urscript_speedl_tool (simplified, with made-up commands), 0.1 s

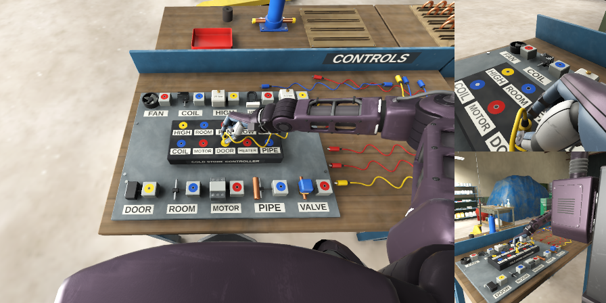R -6 523 325, -51 81 -30, -49 1 87, 5, tips 13 26 104, 13 49 105, 6 38 53, -9 35 47, -18 35 43. Base. Head 0 62. Camera 606, 0 88 47, 100 0 0

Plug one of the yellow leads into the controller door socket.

speedl(in_tool([-0.001, 0.003, 0.000, 0.04, -0.01, 0.03]), a=5)
rq_move(255)
set_thumb([0.012, 0.051, -0.028])
set_index([0.011, -0.041, -0.026])
set_middle([0.000, 0.000, 0.000])
set_ring([0.000, 0.000, 0.000])
set_little([0.000, 0.000, 0.000])
set_base([0.000, 0.000, 0.00])
set_head([0.00, 0.00])
